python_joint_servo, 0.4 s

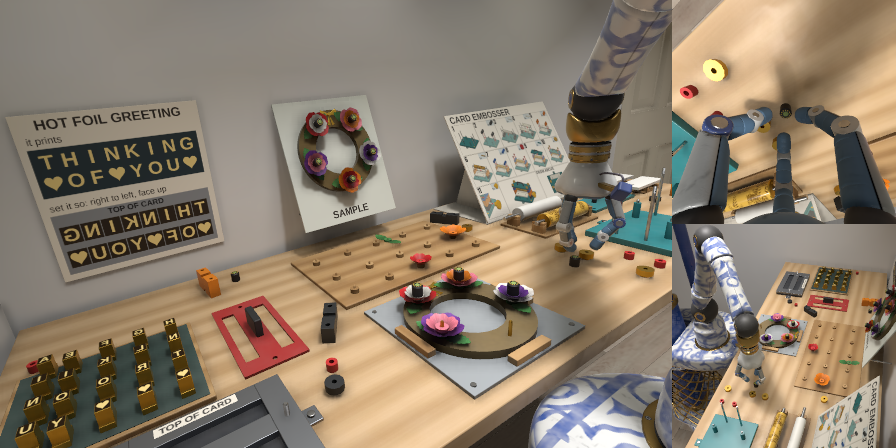R joints -5 13 -48 117 11 55 -77, 352 -227 51, -1 0 -100, 88 48 -1, 31, tips 0 -24 146, 20 12 146, -20 11 147. Torso joints 427. Base. Camera 6 460 344, 83 -45 -32, -50 -86 -9
arm.servo_j([-0.087, 0.225, -0.830, 2.045, 0.193, 0.960, -1.341])
arm.gripper.move(0.031)
arm.move_thumb(0.000, -0.024, 0.146)
arm.move_index(0.020, 0.012, 0.146)
arm.move_middle(-0.020, 0.011, 0.147)
torso.move(0.427)
base.move(0.000, 0.000, 0.000)

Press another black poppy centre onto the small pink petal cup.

arm.servo_j([-0.065, 0.257, -0.813, 2.065, 0.225, 0.918, -1.377])
arm.gripper.move(0.034)
arm.move_thumb(0.000, -0.025, 0.146)
arm.move_index(0.021, 0.012, 0.146)
arm.move_middle(-0.021, 0.012, 0.147)
